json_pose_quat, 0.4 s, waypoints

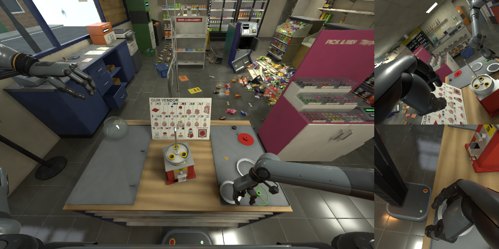R 273 -259 95, -47 -23 -85, 20 91 -36, 21, tips 17 20 124, 26 72 125, 6 44 75, -13 40 66. L 521 363 499, 8 -40 -91, -19 89 -41, 23, tips 17 -27 124, 25 -66 124, 6 -67 124, -13 -40 66. Base. Head 0 46. Camera 130 0 743, 70 0 -72, 0 -100 0
{"right": {"position": [0.273, -0.259, 0.095], "rotation": [0.223, -0.142, -0.952, 0.153], "gripper": 0.021, "thumb": [0.017, 0.020, 0.124], "index": [0.026, 0.072, 0.125], "middle": [0.006, 0.044, 0.075], "ring": [-0.013, 0.040, 0.066]}, "left": {"position": [0.521, 0.363, 0.499], "rotation": [0.021, -0.100, 0.973, -0.207], "gripper": 0.023, "thumb": [0.017, -0.027, 0.124], "index": [0.025, -0.066, 0.124], "middle": [0.006, -0.067, 0.124], "ring": [-0.013, -0.040, 0.066]}, "base": [0.000, 0.000, 0.000], "head": [0.000, 0.802]}

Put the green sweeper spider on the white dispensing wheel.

{"right": {"position": [0.330, -0.376, 0.078], "rotation": [0.167, -0.099, -0.981, 0.016]}, "left": {"position": [0.522, 0.363, 0.499], "rotation": [0.020, -0.100, 0.973, -0.207], "gripper": 0.024, "index": [0.026, -0.067, 0.124]}}
